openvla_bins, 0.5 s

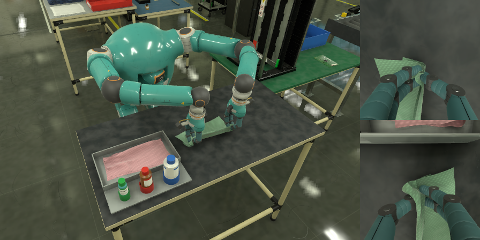R 53 80 1076, -6 68 73, -46 -67 59, 0, tips 0 -4 145, 12 6 148, -12 12 144. L 223 25 1134, -6 68 73, 45 67 -59, 0, tips 0 8 145, 12 -5 147, -12 -2 146. Base. Camera 798, 1 -76 -66

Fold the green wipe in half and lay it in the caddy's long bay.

128 130 128 128 128 128 0 128 120 131 128 137 131 128 132 130 128 129 128 128 128 128 0 128 137 131 128 120 130 128 119 131 128 128 128
